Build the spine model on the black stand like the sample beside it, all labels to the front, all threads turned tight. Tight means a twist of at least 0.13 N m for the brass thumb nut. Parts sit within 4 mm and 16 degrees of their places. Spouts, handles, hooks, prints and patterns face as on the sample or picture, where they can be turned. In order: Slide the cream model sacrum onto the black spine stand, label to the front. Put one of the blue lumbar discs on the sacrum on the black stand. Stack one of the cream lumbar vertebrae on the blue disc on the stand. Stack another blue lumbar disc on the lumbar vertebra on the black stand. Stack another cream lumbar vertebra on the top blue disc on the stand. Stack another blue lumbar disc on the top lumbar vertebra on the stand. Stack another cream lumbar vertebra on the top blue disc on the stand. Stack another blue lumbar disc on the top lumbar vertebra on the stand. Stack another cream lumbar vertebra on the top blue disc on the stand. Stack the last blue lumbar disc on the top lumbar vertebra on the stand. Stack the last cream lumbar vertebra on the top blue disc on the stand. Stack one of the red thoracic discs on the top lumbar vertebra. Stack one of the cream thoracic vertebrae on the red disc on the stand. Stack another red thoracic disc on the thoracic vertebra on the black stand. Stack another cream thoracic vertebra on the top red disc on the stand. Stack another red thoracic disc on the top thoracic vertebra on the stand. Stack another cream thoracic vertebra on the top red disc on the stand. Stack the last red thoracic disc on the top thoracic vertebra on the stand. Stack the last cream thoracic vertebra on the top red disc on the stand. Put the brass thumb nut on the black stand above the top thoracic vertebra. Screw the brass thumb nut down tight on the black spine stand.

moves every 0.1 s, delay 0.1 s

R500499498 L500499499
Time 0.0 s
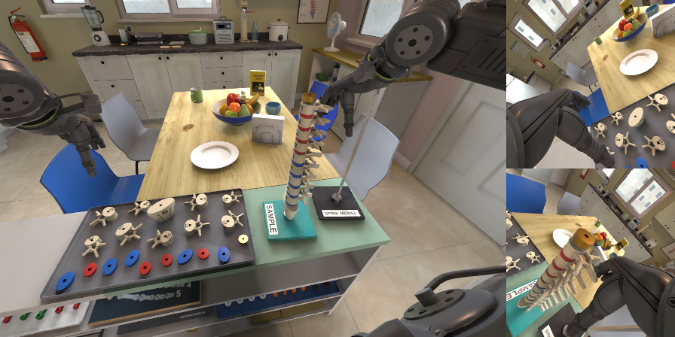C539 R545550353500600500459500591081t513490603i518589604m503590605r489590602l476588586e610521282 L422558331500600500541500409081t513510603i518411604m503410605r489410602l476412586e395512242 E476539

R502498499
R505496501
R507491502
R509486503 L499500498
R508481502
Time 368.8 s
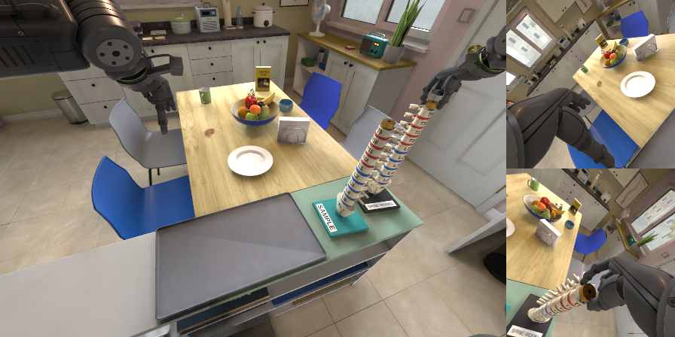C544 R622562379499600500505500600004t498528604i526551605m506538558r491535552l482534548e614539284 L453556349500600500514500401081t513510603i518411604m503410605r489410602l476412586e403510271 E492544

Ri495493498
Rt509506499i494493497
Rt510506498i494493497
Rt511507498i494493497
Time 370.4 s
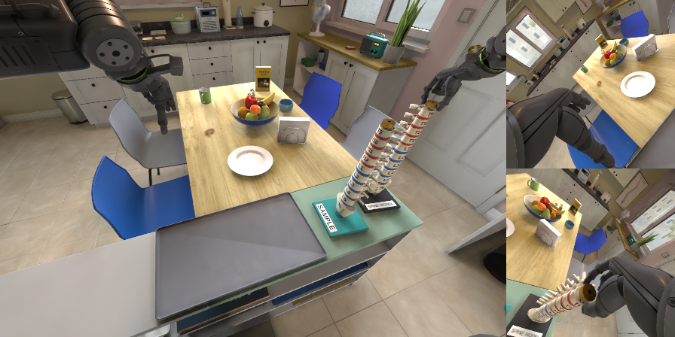C544 R622562379499600500505500600015t501520605i523558605m506538558r491535552l482534548e614539284 L453556349500600500514500401081t513510603i518411604m503410605r489410602l476412586e403510271 E492544

Rt502510499i500491499
Rt507511499i494490498
Rt509510499i494490498
Rt509506500i494492498
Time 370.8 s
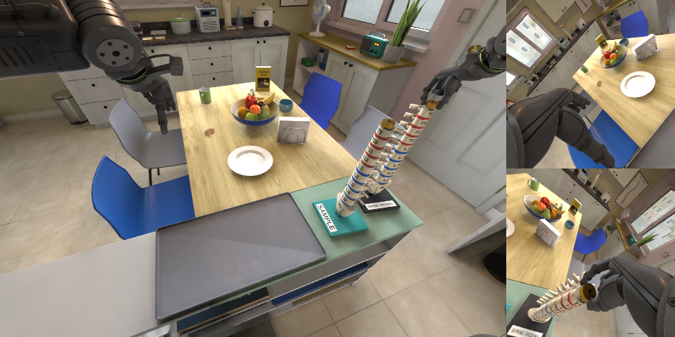C544 R622562379499600500505500600004t498528604i525551605m506538558r491535552l482534548e614539284 L453556349500600500514500401081t513510603i518411604m503410605r489410602l476412586e403510271 E492544

Rt510506500i495493498
Rt510506499i494493497
Rt511507499i494493497
Rt511508498i493493497
Rt512508498i494492497
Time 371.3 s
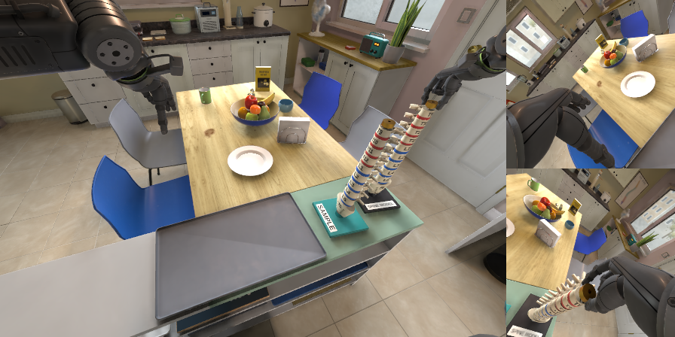C544 R622562379499600500505500600008t501525604i522554606m506538558r491535552l482534548e614539284 L453556349500600500514500401081t513510603i518411604m503410605r489410602l476412586e403510271 E492544

Rt511509497i495491497
Rt509510497i496490497
hold
Rt501498499i498502499
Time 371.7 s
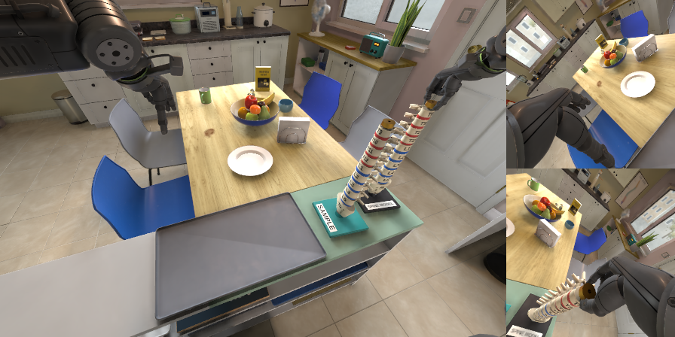C544 R622562379499600500505500600012t510522605i514557605m506538558r491535552l482534548e614539284 L453556349500600500514500401081t513510603i518411604m503410605r489410602l476412586e402510271 E492544

Rt500496500i500504500
Rt498496500i501504500
Rt494499500i507501500
Rt488503500i512497500
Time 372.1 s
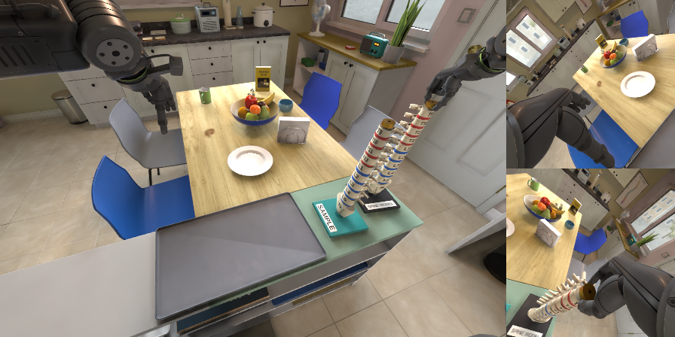C544 R622562379499600500505500600017t512519604i513560605m506538558r491535552l482534548e614539284 L453556349500600500514500401081t513510603i518411604m503410605r489410602l476412586e402510271 E492544

Rt486506500i513494500
Rt490508500i509493500
Rt498509499i502492499
Rt506511499i496490498
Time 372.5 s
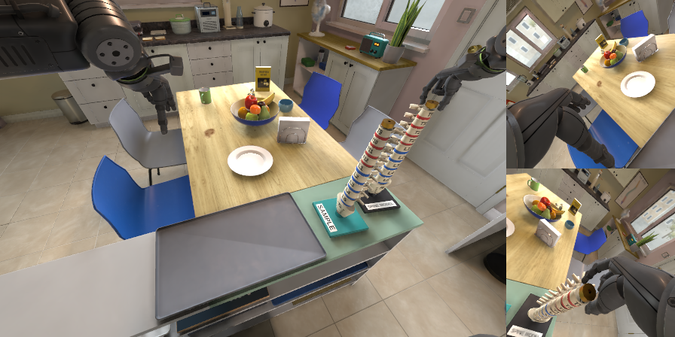C544 R622562379499600500505500600011t497523605i527555605m506538558r491535552l482534548e614539284 L453556349500600500514500401081t513510603i518411604m503410605r489410602l476412586e403510271 E492544

Rt509511499i494489497
Rt510506500i495493498
Ri495493498
Rt510505499i495493498
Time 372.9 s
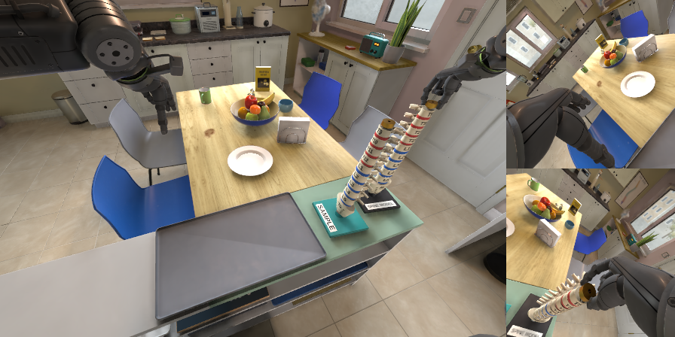C544 R622562379499600500505500600003t499529604i525551605m506538558r491535552l482534548e614539284 L453556349500600500514500401081t513510603i518411604m503410605r489410602l476412586e402510271 E492544

Ri494493497
Rt510507498i494493497
Rt511508498i494493497
Rt511509497i495492497
